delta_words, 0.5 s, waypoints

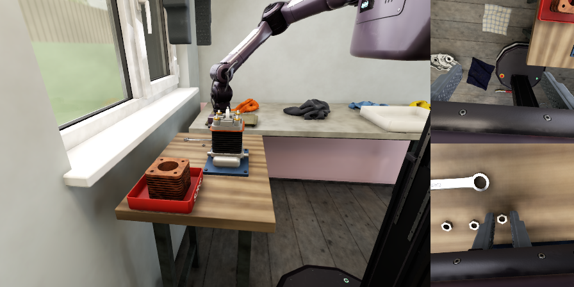R 22 370 857, 0 100 0, 99 0 -12, 21. L -25 -16 292, 0 100 0, 14 0 99, 110. Base. Camera 383, -1 40 92, 100 2 0

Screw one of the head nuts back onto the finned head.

R up 4 tipaway 0 close 21 L right 0 B500500500
